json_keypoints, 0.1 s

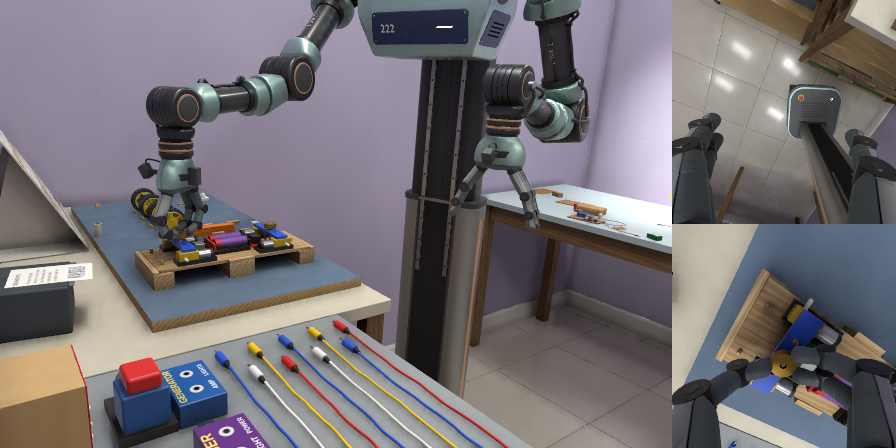R 610 -203 89, 0 0 -100, -96 -27 0, 17, tips 0 -20 130, 12 15 131, -12 15 131. L 257 254 147, 0 0 -100, 0 -100 0, 126, tips 0 75 145, 12 -74 147, -12 -74 147. Base. Camera 1198 561 379, -79 -56 -27, -58 81 4
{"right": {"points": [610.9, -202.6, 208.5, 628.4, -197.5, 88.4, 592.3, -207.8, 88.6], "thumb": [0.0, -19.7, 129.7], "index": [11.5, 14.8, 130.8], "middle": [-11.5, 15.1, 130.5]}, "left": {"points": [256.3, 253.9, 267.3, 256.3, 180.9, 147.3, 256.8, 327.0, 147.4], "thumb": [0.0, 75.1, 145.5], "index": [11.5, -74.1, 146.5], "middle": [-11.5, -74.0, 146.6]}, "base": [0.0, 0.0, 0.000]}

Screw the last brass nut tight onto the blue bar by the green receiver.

{"right": {"points": [611.1, -203.3, 207.5, 621.3, -200.2, 87.5, 599.6, -206.5, 87.6], "thumb": [0.0, -15.0, 127.9], "index": [11.5, 9.8, 128.1], "middle": [-11.5, 10.7, 128.1]}, "left": {"points": [256.8, 253.7, 267.2, 256.7, 181.0, 147.0, 257.3, 327.1, 147.4]}, "base": [0.0, -0.1, 0.000]}
